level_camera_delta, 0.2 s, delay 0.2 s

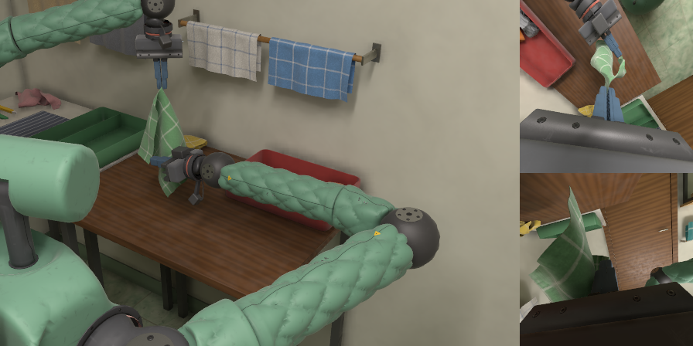R -259 725 1374, -82 18 55, -55 0 -83, 0. L -240 534 1433, 0 100 0, -99 0 -10, 2. Camera 903, 1 48 88, 100 -2 0

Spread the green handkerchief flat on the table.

R500500500500500500501 L500500500500500500501
